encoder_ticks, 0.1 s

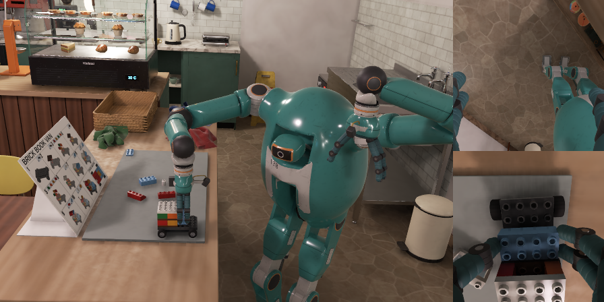R joints 78 43 -60 87 80 -94 9, 505 -130 75, -1 1 -100, 67 74 0, 57, tips 0 -37 145, 12 37 146, -12 37 146. L joints 104 101 -58 124 -54 107 -36, 286 319 340, 0 0 -100, 0 -100 0, 126, tips 0 75 145, 12 -74 147, -12 -74 147. Torso joints 481. Base. Camera 1292 769 807, -68 -62 -39, -69 72 5
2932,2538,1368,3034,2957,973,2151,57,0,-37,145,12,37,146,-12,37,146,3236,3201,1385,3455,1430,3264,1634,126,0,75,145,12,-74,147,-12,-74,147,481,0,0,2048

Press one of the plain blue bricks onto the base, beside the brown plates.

2925,2535,1365,3032,2951,979,2149,43,0,-8,137,12,13,141,-12,13,141,3235,3200,1385,3455,1430,3264,1634,126,0,75,145,12,-74,147,-12,-74,147,481,0,0,2048
